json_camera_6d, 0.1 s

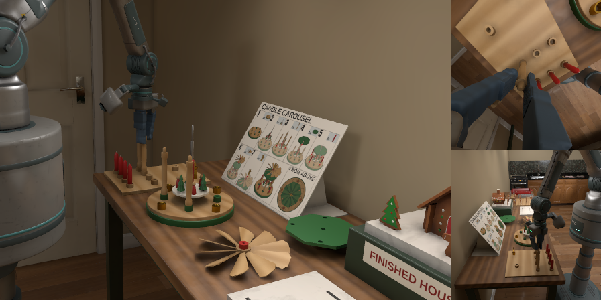R -275 -34 1489, -5 97 25, -42 21 -88, 16. Base. Camera 481, 5 -97 -25
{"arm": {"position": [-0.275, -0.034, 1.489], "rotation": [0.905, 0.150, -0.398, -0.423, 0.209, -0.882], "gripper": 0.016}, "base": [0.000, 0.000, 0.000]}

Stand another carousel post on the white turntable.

{"arm": {"position": [-0.273, -0.054, 1.484], "rotation": [0.905, 0.149, -0.398, -0.423, 0.208, -0.882], "gripper": 0.009}, "base": [0.000, 0.000, 0.000]}
